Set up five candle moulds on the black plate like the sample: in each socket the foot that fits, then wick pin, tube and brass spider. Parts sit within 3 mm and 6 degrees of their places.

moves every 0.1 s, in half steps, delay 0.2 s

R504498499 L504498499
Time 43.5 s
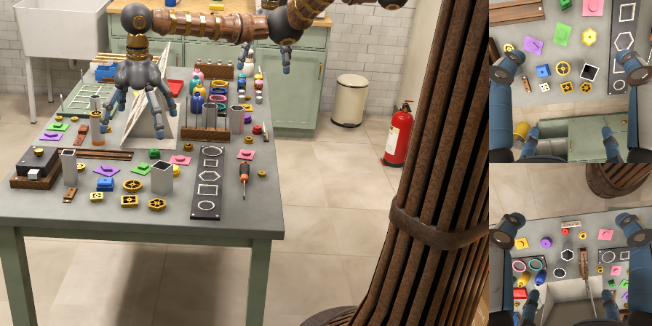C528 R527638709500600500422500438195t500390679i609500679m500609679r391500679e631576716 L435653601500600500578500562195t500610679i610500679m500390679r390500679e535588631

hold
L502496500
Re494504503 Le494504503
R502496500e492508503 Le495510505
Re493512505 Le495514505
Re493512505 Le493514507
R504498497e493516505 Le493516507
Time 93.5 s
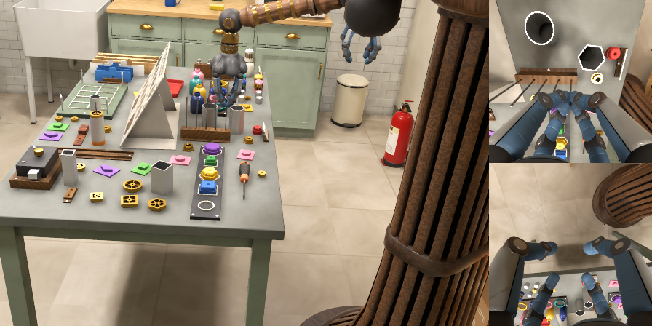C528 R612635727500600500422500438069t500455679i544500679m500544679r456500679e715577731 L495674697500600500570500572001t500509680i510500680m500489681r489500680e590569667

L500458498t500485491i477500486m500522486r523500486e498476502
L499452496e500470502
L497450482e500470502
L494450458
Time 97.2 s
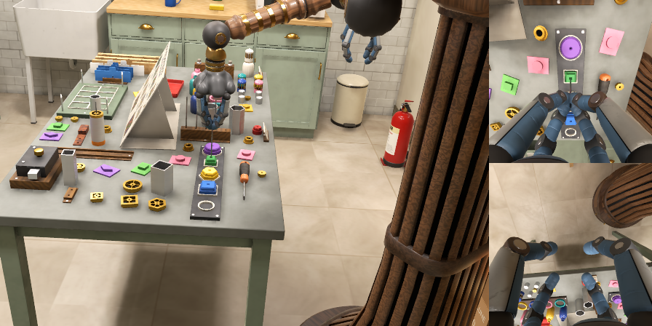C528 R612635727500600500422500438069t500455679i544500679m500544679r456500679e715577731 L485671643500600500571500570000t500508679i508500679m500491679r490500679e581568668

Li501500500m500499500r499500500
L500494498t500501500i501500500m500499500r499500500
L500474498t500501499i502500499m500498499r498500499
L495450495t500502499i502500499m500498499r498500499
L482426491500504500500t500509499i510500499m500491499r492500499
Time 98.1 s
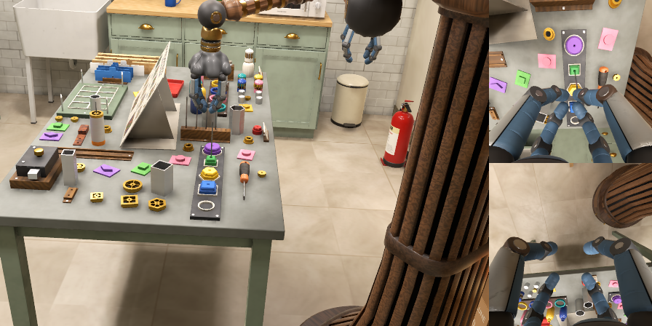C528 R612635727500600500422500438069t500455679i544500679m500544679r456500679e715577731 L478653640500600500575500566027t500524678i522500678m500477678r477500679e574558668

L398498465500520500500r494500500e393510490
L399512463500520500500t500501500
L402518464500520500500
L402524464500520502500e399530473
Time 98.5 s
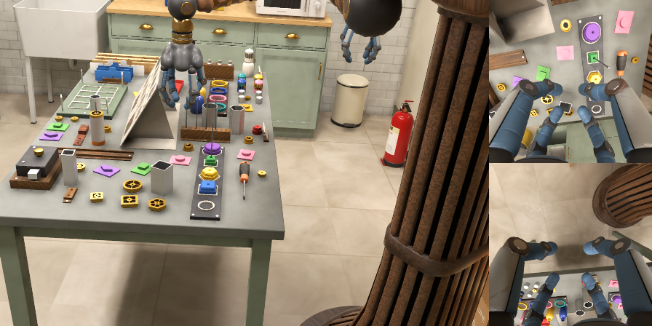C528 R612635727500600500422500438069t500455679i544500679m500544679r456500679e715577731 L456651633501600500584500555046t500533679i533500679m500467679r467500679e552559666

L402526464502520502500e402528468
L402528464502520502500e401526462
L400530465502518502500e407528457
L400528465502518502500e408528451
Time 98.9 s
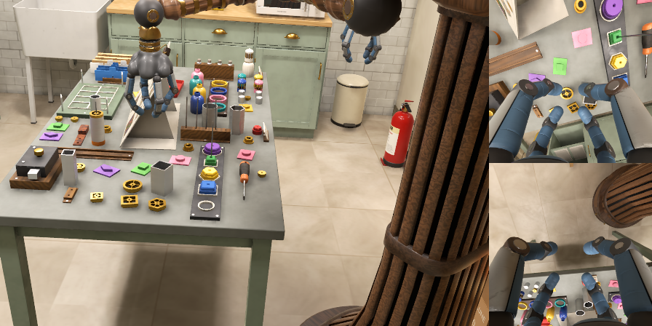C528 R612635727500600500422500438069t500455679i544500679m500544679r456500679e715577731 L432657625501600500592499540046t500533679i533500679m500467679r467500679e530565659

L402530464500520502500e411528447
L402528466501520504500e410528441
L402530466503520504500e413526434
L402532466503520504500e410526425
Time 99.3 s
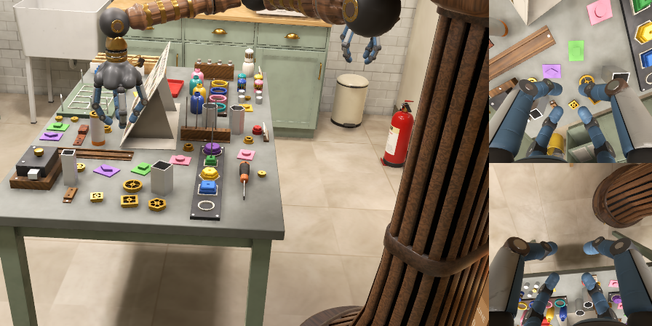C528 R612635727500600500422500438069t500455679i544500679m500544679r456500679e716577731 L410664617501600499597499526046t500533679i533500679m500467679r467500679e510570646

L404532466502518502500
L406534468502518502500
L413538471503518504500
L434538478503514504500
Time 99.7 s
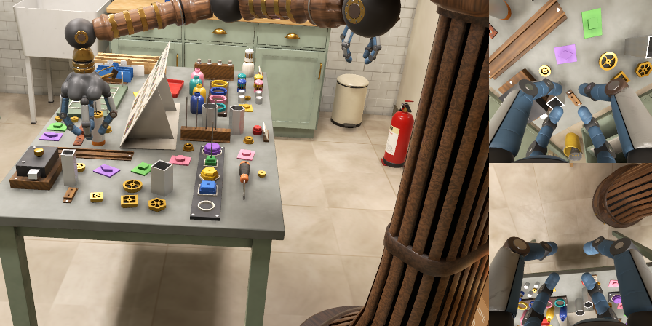C528 R612635727500600500422500438069t500455679i544500679m500544679r456500679e716577731 L389671610502600499599498511046t500533679i533500679m500467679r467500679e491576628

L459534486503508504500
L483522494
L496506501
hold
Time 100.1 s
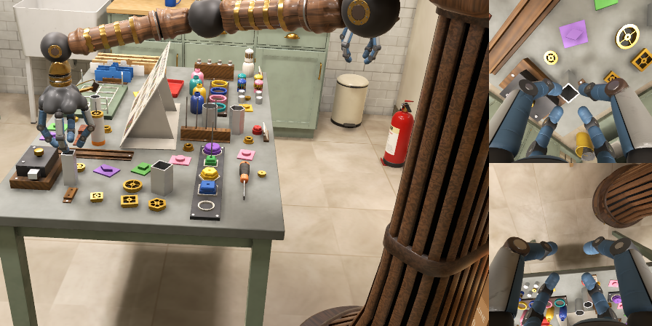C528 R611635727500600500422500438069t500455679i544500679m500544679r456500679e716577731 L380678607501600500600499506046t500533679i533500679m500467679r467500679e481581613

hold
hold
hold
L504498497
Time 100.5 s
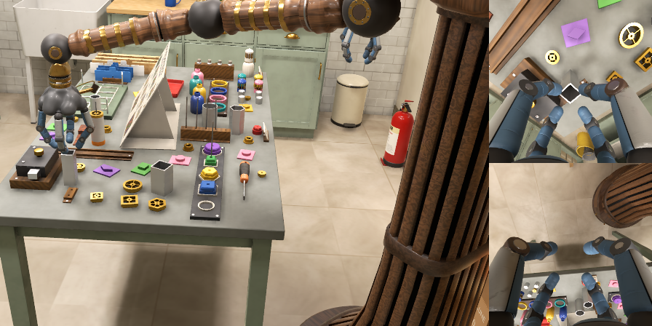C528 R612635727500600500422500438069t500455679i544500679m500544679r456500679e715577731 L381678607500600500600500506046t500533679i533500679m500467679r467500679e482581614

L506498499
hold
hold
hold
L502510498
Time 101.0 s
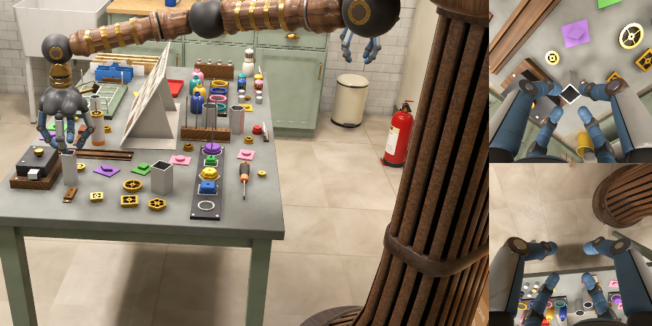C528 R612635727500600500422500438069t500455679i544500679m500544679r456500679e715577731 L381678607500600500600500506046t500533679i533500679m500467679r467500679e482581614

L502524498e489512479
L501534496e492516477
L502534498e492520477
L504528499
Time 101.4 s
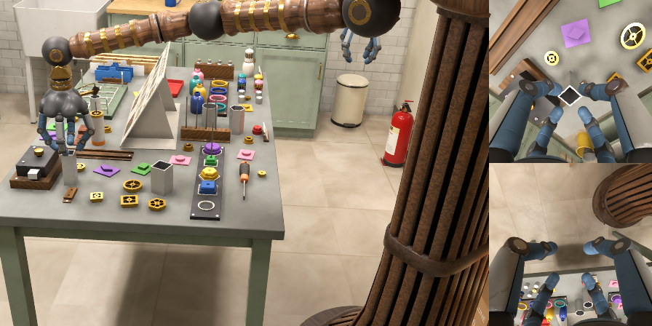C528 R612635727500600500422500438069t500455679i544500679m500544679r456500679e715577731 L381682607500600500600500506046t500533679i533500679m500467679r467500679e481583612

L502516500
L502506498
hold
hold
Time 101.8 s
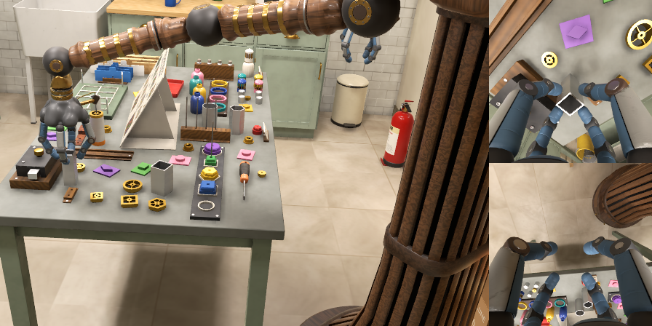C528 R612635727500600500422500438069t500455679i544500679m500544679r456500679e715577731 L381687607500600500600500506046t500533679i533500679m500467679r467500679e481586610

hold
Lt500497500i497500500m500503500r503500500
Lt500491500i491500500m500509500r508500500
Lt500489500i488500500m500511500r512500500
Lt500496499i494500498m500506498r506500498
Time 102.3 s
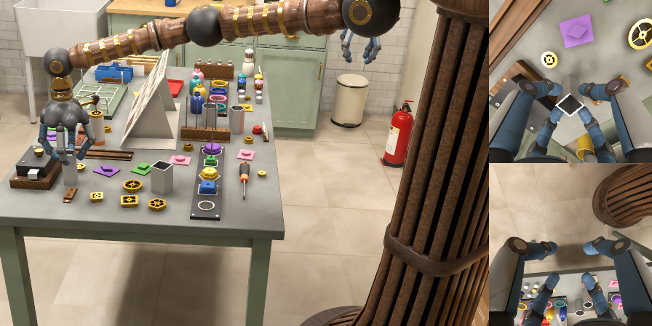C528 R612635727500600500422500438069t500455679i544500679m500544679r456500679e715577731 L381687607500600500600500506043t500531679i532500679m500468679r468500679e481586610

Lt500493496i488500494m500512494r511500495
Lt500491494i485500491m500515491r513500492
L504494497i486500493m500514493r512500494
L506474499
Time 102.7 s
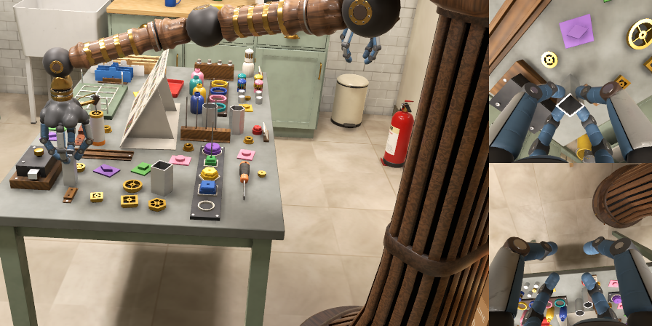C528 R612635727500600500422500438069t500455679i544500679m500544679r456500679e715577731 L381687607500600500600500506030t500525678i525500678m500475678r475500678e481586610

L510450500m501513494
L525426506t500491496m501514493r512499494
L548414513i486501493e540452575
L568418520498502500500t500489495i484501492m501516492r514499493e556452587
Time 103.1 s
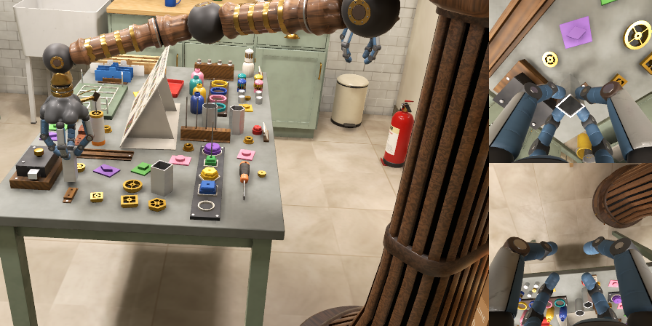C528 R611635727500600500422500438069t500455679i544500679m500544679r456500679e715577731 L382680607500600501600500506030t500525678i525500678m500475678r475501678e484581618

L583428526t500488494i482501491m501518491r516500492e568460587
L589440529498502498500t500487493i481500490m501519490r517500491e573468580
L593448528e574472572
L595456528e577476565
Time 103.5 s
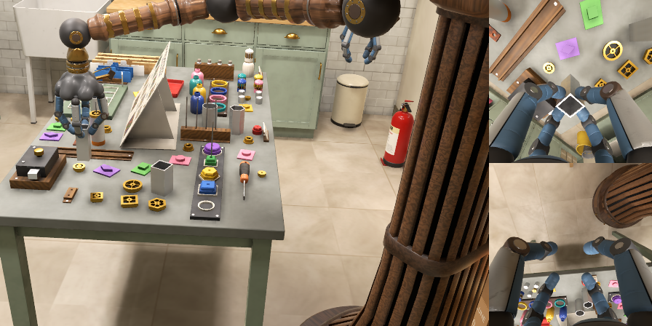C528 R612635727500600500422500438069t500455679i544500679m500544679r456500679e715577731 L397664613499600501600501505029t500525678i525500678m500476678r476500678e499571638

L597460528499502496500e582476560
L599464527e579480553
L598462530498502498500e584480550
L598464530498502498500e588480545
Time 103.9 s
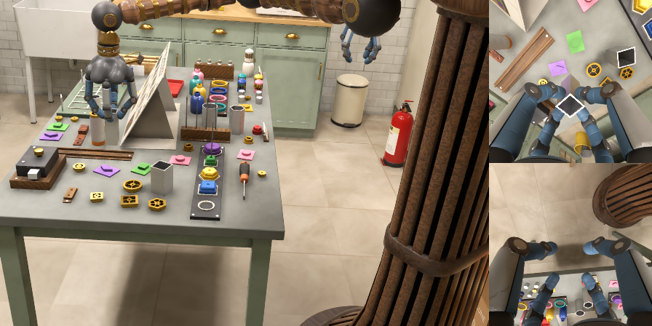C528 R612635727500600500422500438069t500455679i544500679m500544679r456500679e715577731 L420654620499600501600501504029t500524678i525500678m500476678r476500677e518565652

L600464529e587476539
L598464530499502496500e590478535
L597464528e592478531
L595464528500502498500e591478525
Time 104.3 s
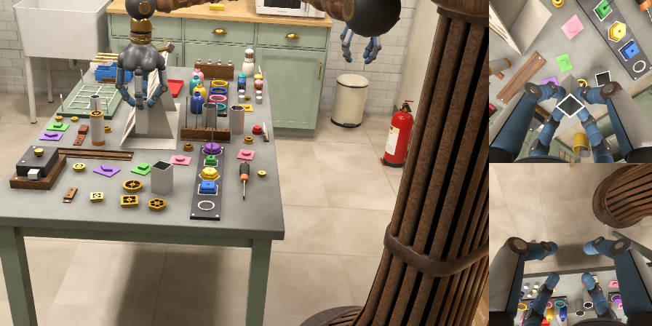C528 R612635727500600500422500438069t500455679i544500679m500544679r456500679e715577731 L441646628499600500600501502029t500524678i525500678m500476678r476500677e538559662

L597464528e594480520
Re496496503 L598464530e597476516
L597466528498502498500e599474509
L595474528
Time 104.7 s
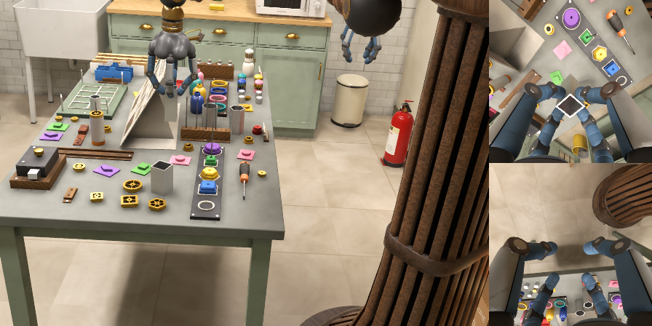C528 R612635727500600500422500438069t500455679i544500679m500544679r456500679e715576731 L460639634499600501600501502029t500524678i525500678m500476678r476500677e561554667

L591486527499502496500
L576518521
L555548514e552526498
L529578508e524538500
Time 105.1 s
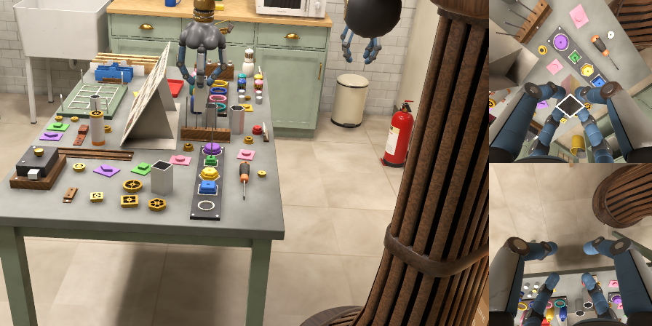C528 R612635727500600500422500438069t500455679i544500679m500544679r456500679e715577731 L482636641500600500600500500029t500524678i525500678m500476678r476500677e581552668

Re498500500 L509596503e502552500
L500606498e492562499
L499600496e491562497
L501580496e493548497
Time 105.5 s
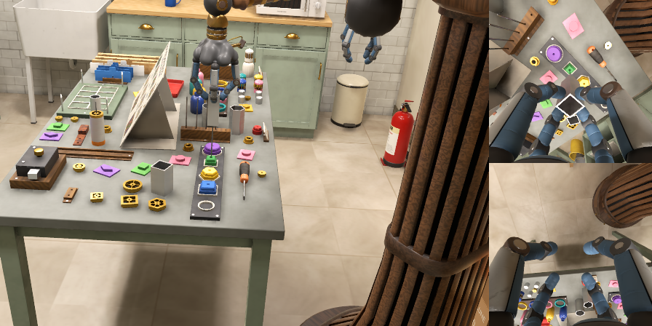C528 R612635727500600500422500438069t500455679i544500679m500544679r456500679e715576731 L486656643501600499600499500029t500524678i525500678m500476678r476500677e583563668

L501558496e493536497
L501528496i481501490r516501492e498518498
Le500504500
L499498496
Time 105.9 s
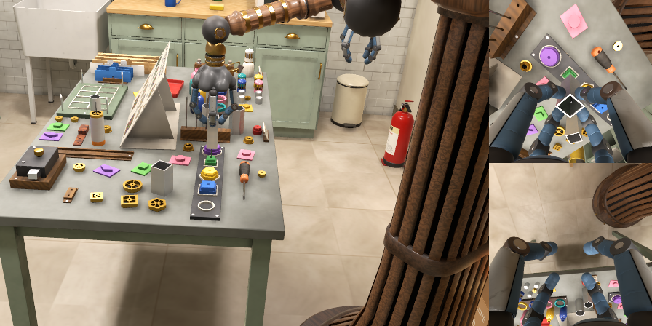C528 R612635727500600500422500438069t500455679i544500679m500544679r456500679e715576731 L486670643501600499600499500029t500524678i525500678m500476678r476500677e582571667

hold
hold
hold
L497498496
hold
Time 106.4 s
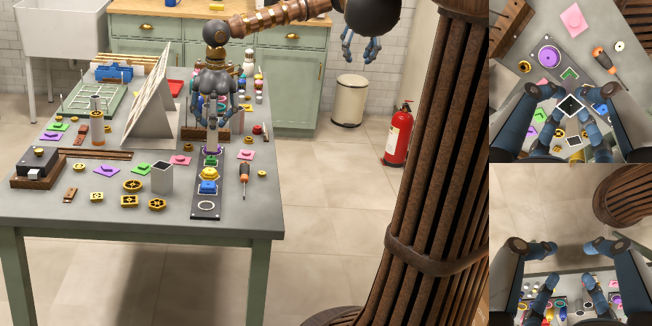C528 R612635727500600500422500438069t500455679i544500679m500544679r456500679e715577731 L486670643501600500600499500029t500524678i525500678m500476678r476500678e582571667

hold
hold
L498514498
L496530501500502502500
L498532498
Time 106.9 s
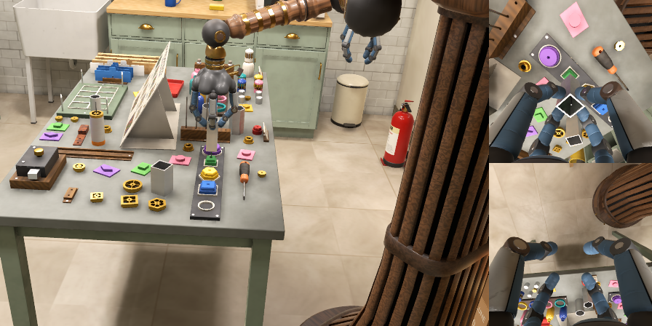C528 R612635727500600500422500438069t500455679i544500679m500544679r456500679e715577731 L485670643500600500600500500029t500524678i525500678m500476678r476500678e582572667

L500526498
L501520496
L500516498
L500516498
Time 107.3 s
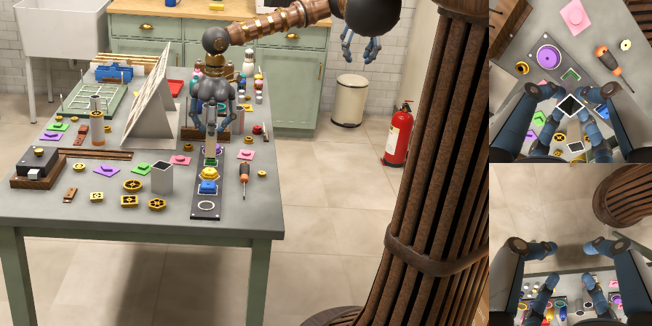C528 R612635727500600500422500438069t500455679i544500679m500544679r456500679e715577731 L485677643500600499600500499029t500524678i525500678m500476678r476500678e582576666

L499516494
L499510494
Le492494501
hold
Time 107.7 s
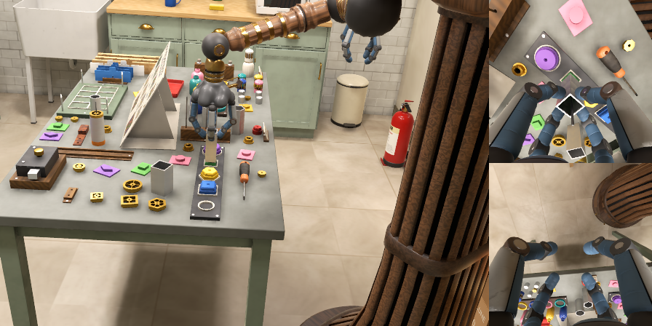C528 R612635727500600500422500438069t500455679i544500679m500544679r456500679e715577731 L485681643500600500600500499029t500524678i525500678m500476678r476500678e581578666

Lm502519490
Lt500490495i485501493m502514493r512501494
L499500496t500497499i495500498m501505498r504500499
L499498496t500501500i501500500m500499500r499500500
Lt500501500i501500500m500499500r499500500
L499496496t500502499i501500499m500498499r498500499
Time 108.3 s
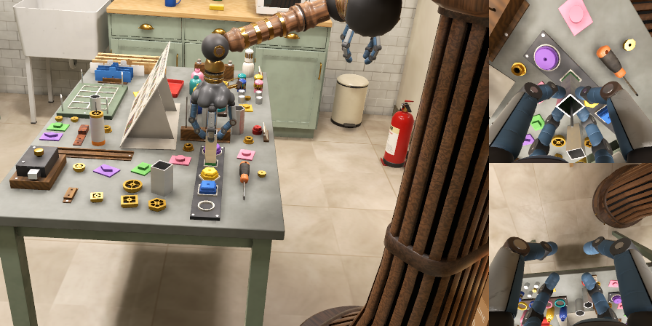C528 R612635727500600500422500438069t500455679i544500679m500544679r456500679e715577731 L485680642500600500600500499032t500526678i526500679m500474679r474500678e581577666

L499488496t500502499i502500499m500498499r498500499
L500476498t500503500i503500500m500497500r497500500
L500462498t500502500i503500500
L500456498m500498500
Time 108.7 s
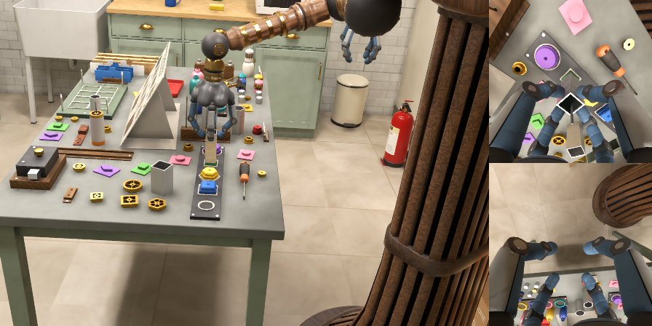C528 R612635727500600500422500438069t500455679i544500679m500544679r456500679e715577731 L485677642500600500600500499037t500529678i529500678m500472678r472500677e581576667

L499470496t500501500i502500500m500498500r498500500
Lt500502501r498500501
Li501500501m500498501
Lr498500501
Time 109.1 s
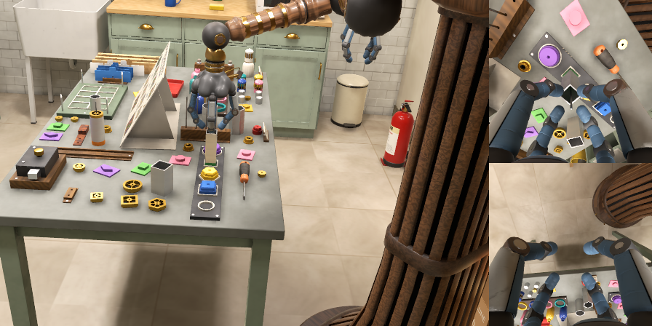C528 R612635727500600500422500438069t500455679i544500679m500544679r456500679e715577731 L485672642500600500600500499041t500530678i531500678m500470678r470500678e582572667

L500494498t500498501i499500501m500501501r502500501
L500470498t500492500i493500500m500507500r508500500
L500442500500502500500t500491500i491500500m500509500r509500500
L501418510500506500500t500496498i492500497m500507497r507500497e509448505
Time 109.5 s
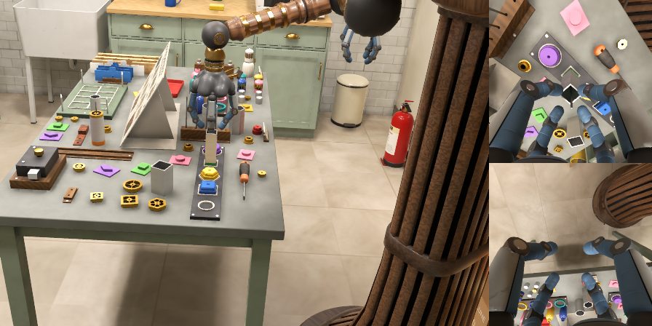C528 R612635727500600500422500438069t500455679i544500679m500544679r456500679e715577731 L485668643500600500600500499034t500526679i528500679m500472679r473500679e582571667

L502408524500512500500t500499500i498500500m500502500r502500500
L501420546500520498500t500496500i496500500m500504500r504500500
L502442564500528498500t500495499i494500498m500506498r506500498
L500470579500532500500t500499500i499500500m500501500r501500500
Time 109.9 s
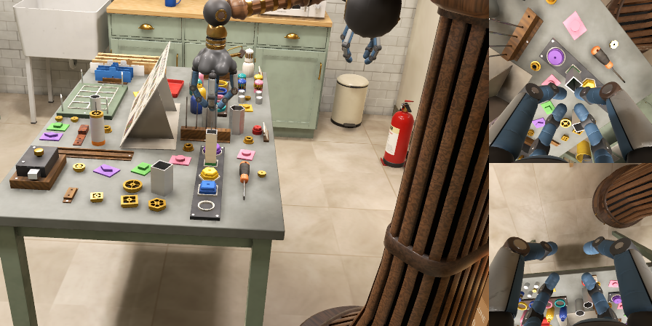C528 R612635727500600500422500438069t500455679i544500679m500544679r456500679e715577731 L485650651500600500599500487024t500521679i522500679m500478679r478500679e585560668

L503496587500536500500t500499500i499500500m500501500r501500500e508498499
L503516587500536500500t500495498i493500497m500507497r507500497
L503526587502536500500t500499501i500500501m500500501r500500501
L503532587502536500500t500498499i497500499m500503499r503500499
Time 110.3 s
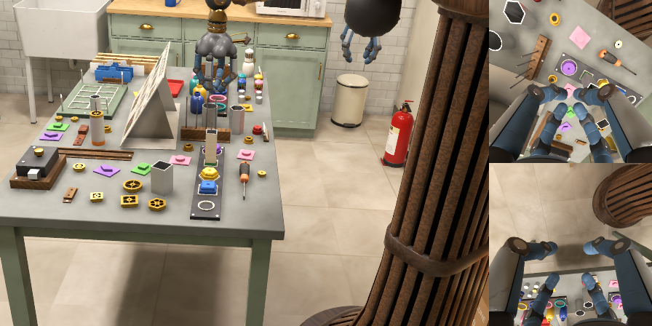C528 R612635727500600500422500438069t500455679i544500679m500544679r456500679e715576731 L485650670500600499592500461014t500517677i517500677m500483677r484500677e588560668

L503534587502536500500t500495497i492500496m500508496r508500496e488526500
L505540584502536500500t500501501i502500502m500498502r498500502e484522500
L504544580502534500500t500503502i504500502
L501546559502526502500i506500503m500494503
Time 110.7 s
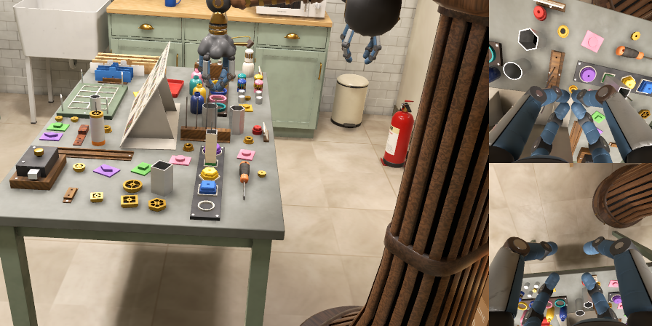C528 R612635727500600500422500438069t500455679i544500679m500544679r456500679e715576731 L486657687500600499580499440009t500515676i513500676m500486675r487500676e586565667

L501542532504516501500
L502526512
hold
hold
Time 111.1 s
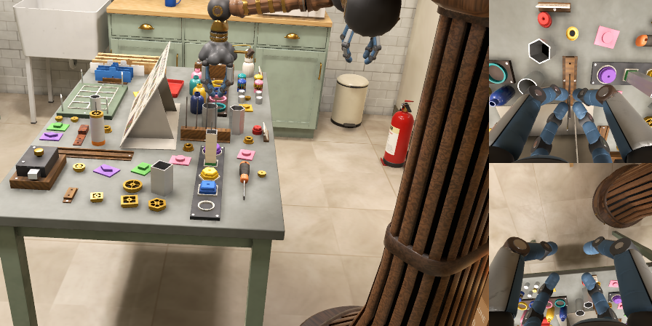C528 R612635727500600500422500438069t500455679i544500679m500544679r456500679e715576731 L486666697500600499571500430019t500519679i519500679m500481678r481500679e584571667

hold
L499510496
L500522498
L499528496
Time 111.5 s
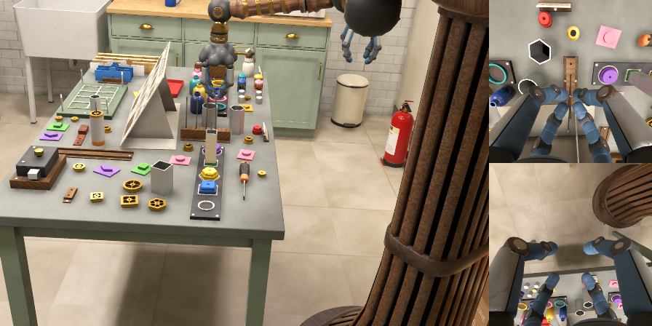C528 R612635727500600500422500438069t500455679i544500679m500544679r456500679e715576731 L486667696500600500572500430019t500519679i519500679m500481678r481500679e584571667

L499528496e486512500
L501524496
L499516496
L499508496500500500500
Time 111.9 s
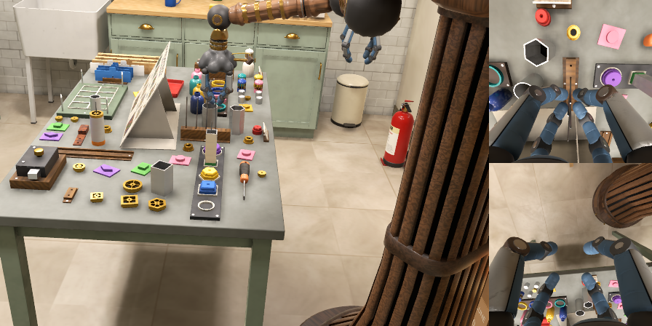C528 R612635727500600500422500438069t500455679i544500679m500544679r456500679e715577731 L486673697500600500572500430019t500519679i519500679m500481679r481500679e583574667

hold
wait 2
Lt500495500i496500500m500504500r506500499
hold
Lt500495500i495500500m500504500
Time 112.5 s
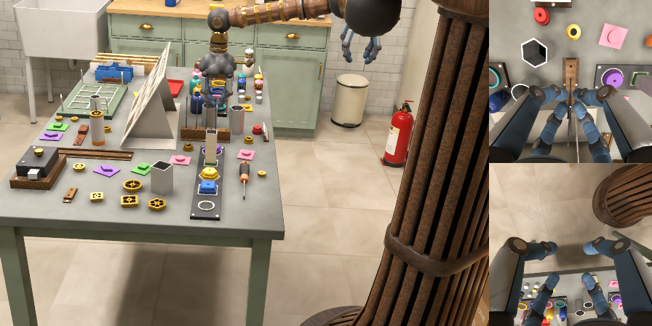C528 R612635727500600500422500438069t500455679i544500679m500544679r456500679e715577731 L486674697500600500572500430017t500518679i519500679m500481679r482500679e582574667

Lt500495500i495500500m500505500r505500500
Lt500495500i495500500m500505500r504500500
Lt500495500i495500500m500505500r505500500
Lt500494500i494500500m500506500r506500500
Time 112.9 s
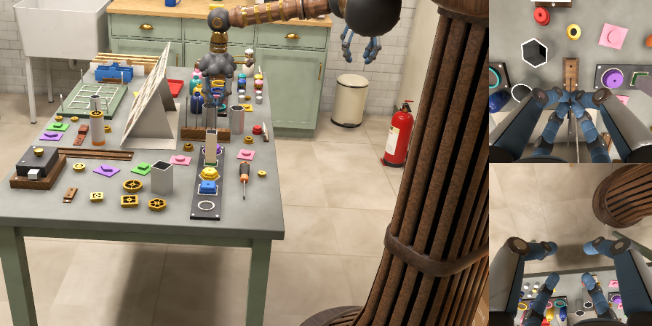C528 R612635727500600500422500438069t500455679i544500679m500544679r456500679e715577731 L486674697500600500572500430006t500512679i513500679m500486679r488500679e582574667

Lt500494499i493500499m500506499r506500499
L499490496t500496498i495500498m500504498r505500498
L499474496t500493495i490500494m500510494r510500494
L500458498t500488492i483500489m500518489r518500489
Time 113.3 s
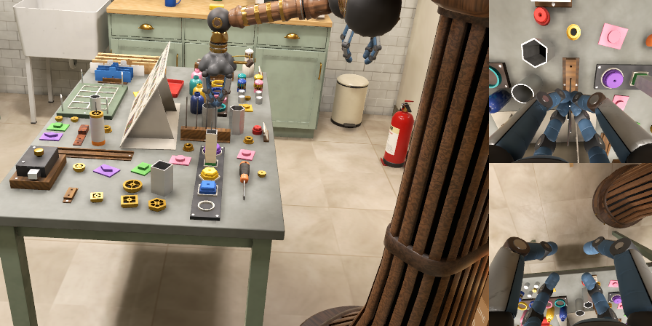C528 R612635727500600500422500438069t500455679i544500679m500544679r456500679e715577731 L486673696500600500572500430001t500509680i510500681m500489680r490500681e582574667

L499452496t500483490i477500485m500523485r523500485
L499452480t500485491e501472504
L499454454
L497464426
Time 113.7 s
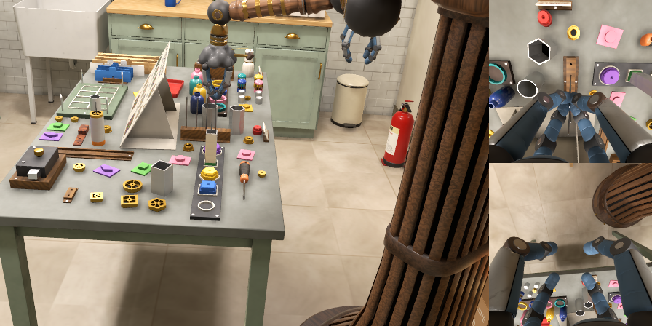C528 R612635727500600500422500438069t500455679i544500679m500544679r456500679e715577731 L486665696500600500572500430000t500507679i509500679m500490679r492500679e584569667

L496476406500502500500
L497488397e504496499
L497496397e500496500
L497510415
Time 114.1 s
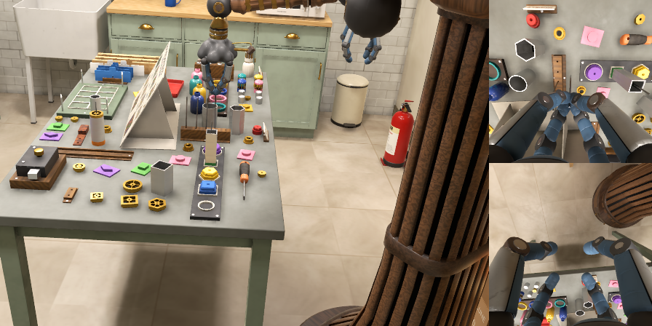C528 R612635727500600500422500438069t500455679i544500679m500544679r456500679e715577731 L486658680500600501571501430000t500507679i509500679m500490679r492500679e588566667

L498526444
L497526470498502498500
L498514488
hold
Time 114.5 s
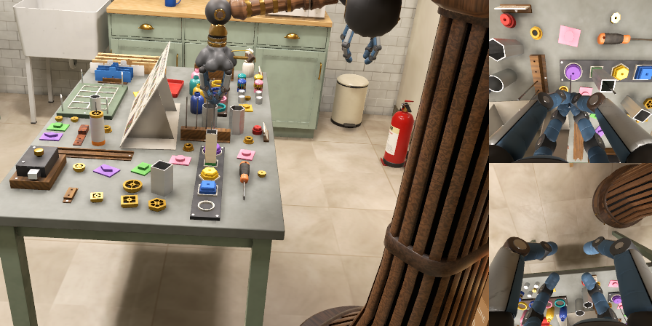C528 R612635727500600500422500438069t500455679i544500679m500544679r456500679e715577731 L485662664500600501571500429000t500507679i509500679m500490679r492500679e587568667

hold
L501498496
L500502498
L496508499
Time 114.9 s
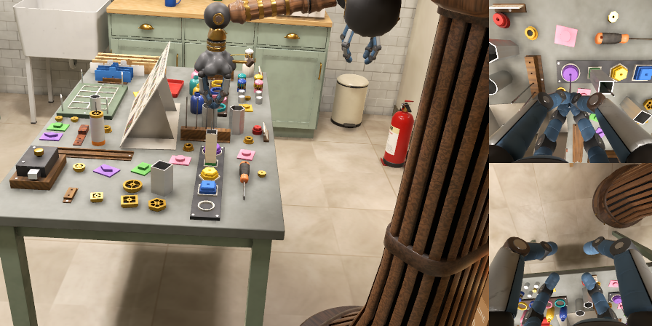C528 R612635727500600500422500438069t500455679i544500679m500544679r456500679e715577731 L486662664500600500570500429000t500507679i509500679m500490679r492500679e587568667

L494514499
L496516499
L500514498
L505514493
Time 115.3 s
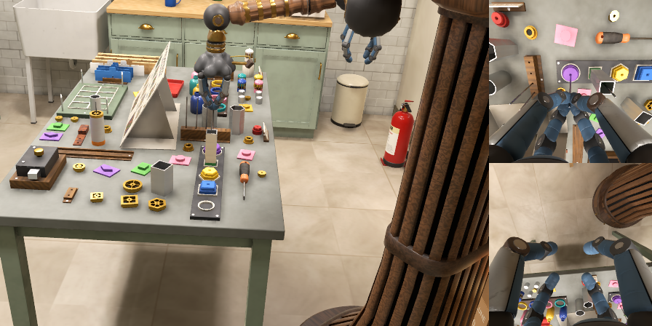C528 R612635727500600500422500438069t500455679i544500679m500544679r456500679e715577731 L485665664500600500570500429000t500507679i509500679m500490679r492500679e586570667

L507514493
L505516493
L503516495e496508499
L501518496e494508499
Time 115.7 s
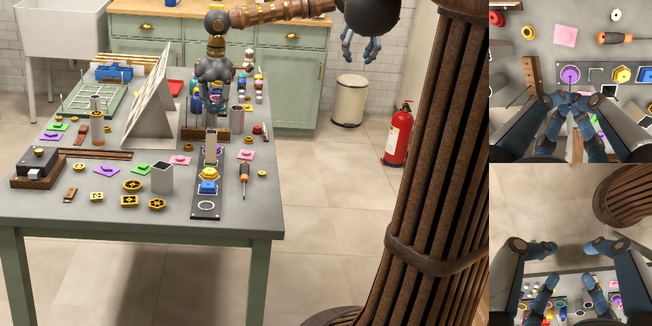C528 R612635727500600500422500438069t500455679i544500679m500544679r456500679e715577731 L486669664500600500570500429000t500507679i509500679m500490679r492500679e586572667

L499512496e498504500
L499506496
hold
hold
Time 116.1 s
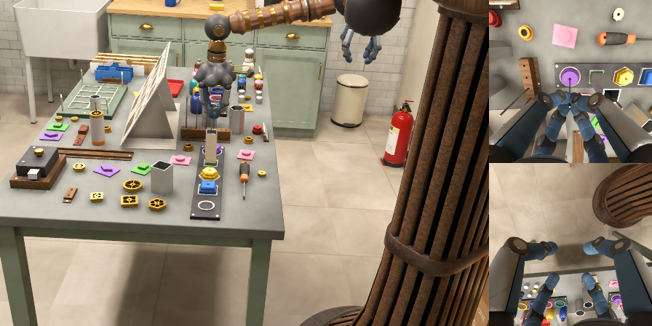C528 R612635727500600500422500438069t500455679i544500679m500544679r456500679e715577731 L486671664500600500570500429000t500507679i509500679m500490679r492500679e586573667

hold
Lt500493496i488499493m500512493r512499493
L499498496t500501500i499500500m500501500r501500500
Li501500500m500499500r499500500
L500494498t500501500i501500500m500498500r499500500
L500476498t500501499i502500499m500498499r498500499
L500452500t500502499i502500499m500498499r498500499
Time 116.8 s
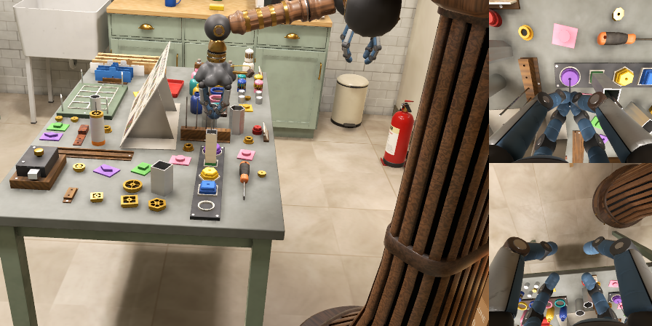C528 R612635727500600500422500438069t500455679i544500679m500544679r456500679e715577731 L486671664500600500570500429002t500509680i511500680m500488680r490500680e586573667

L498426510500496500500t500509499i508500499m500492499r491500499e503462504
L495412523500494500500t500509500i508500500m500492500e499452504
L490428544500490500500i506500500m500495500e492462503
Re498508500 L485460563500484500500e484478504
